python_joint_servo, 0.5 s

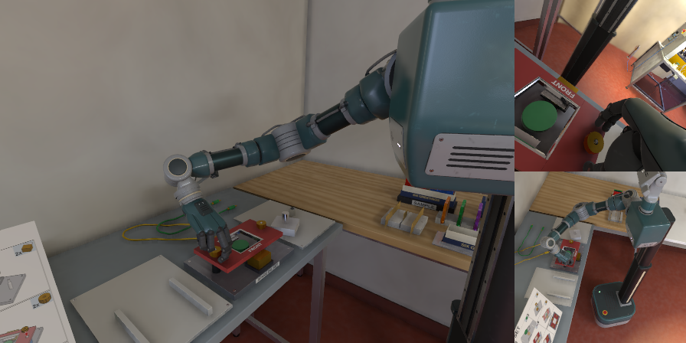R joints 56 23 -70 69 92 -100 -115, 479 -59 72, 1 -1 -100, -93 38 -1, 52, tips 15 13 124, 24 80 125, 6 80 125, -10 40 66, -22 39 59. Torso joints 855. Base. Camera 185 488 477, 29 -91 -31, -95 -30 -1
arm.servo_j([0.980, 0.406, -1.221, 1.210, 1.607, -1.740, -1.999])
arm.gripper.move(0.052)
arm.move_thumb(0.015, 0.013, 0.124)
arm.move_index(0.024, 0.080, 0.125)
arm.move_middle(0.006, 0.080, 0.125)
arm.move_ring(-0.010, 0.040, 0.066)
arm.move_little(-0.022, 0.039, 0.059)
torso.move(0.855)
base.move(0.000, 0.000, 0.000)

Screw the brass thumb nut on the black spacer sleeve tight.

arm.servo_j([0.980, 0.409, -1.220, 1.210, 1.608, -1.741, -2.000])
arm.gripper.move(0.038)
arm.move_thumb(0.015, 0.020, 0.124)
arm.move_index(0.024, 0.072, 0.125)
arm.move_middle(0.006, 0.072, 0.125)
arm.move_little(-0.021, 0.039, 0.059)
